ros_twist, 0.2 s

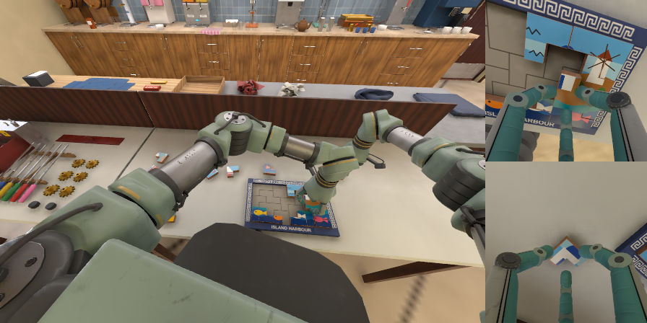R 648 -238 45, 0 0 -100, -39 92 0, 42, tips 0 -29 146, 25 15 147, -25 14 146. L 443 -118 43, 1 0 -100, 85 -52 1, 30, tips 0 23 146, 20 -11 146, -20 -11 146. Base. Head 19 48. Camera 102 24 589, 63 22 -75, 32 -95 0

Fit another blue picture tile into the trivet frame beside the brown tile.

right_twist: {linear: {x: 0.000, y: 0.000, z: 0.000}, angular: {x: 0.00, y: 0.00, z: 0.00}}
right_gripper: {position: 0.042}
right_thumb: {thumb_x: 0.000, thumb_y: 0.000, thumb_z: 0.000}
right_index: {index_x: 0.000, index_y: 0.000, index_z: 0.000}
right_middle: {middle_x: 0.000, middle_y: 0.000, middle_z: 0.000}
left_twist: {linear: {x: 0.001, y: 0.004, z: -0.015}, angular: {x: 0.00, y: 0.00, z: 0.00}}
left_gripper: {position: 0.015}
left_thumb: {thumb_x: 0.000, thumb_y: 0.000, thumb_z: 0.000}
left_index: {index_x: 0.000, index_y: 0.000, index_z: 0.000}
left_middle: {middle_x: 0.000, middle_y: 0.000, middle_z: 0.000}
cmd_vel: {linear: {x: 0.000, y: 0.000}, angular: {z: 0.00}}
head: {pan: 0.00, tilt: 0.00}
